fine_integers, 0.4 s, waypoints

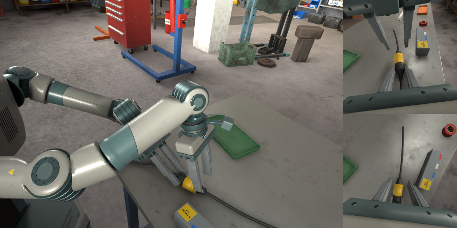R 830 -122 71, 23 -12 -97, -46 -89 0, 55. L 763 -85 25, 68 -36 -64, -46 -89 0, 33. Camera 754 -552 599, -4 81 -58, 100 8 4
82969,-12168,7125,29665,-7294,3906,5518,76297,-8480,2500,25997,-6422,12146,3262

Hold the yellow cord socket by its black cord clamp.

83991,-12533,2210,29622,-7421,3883,5518,76294,-8489,2496,25985,-6421,12148,2290
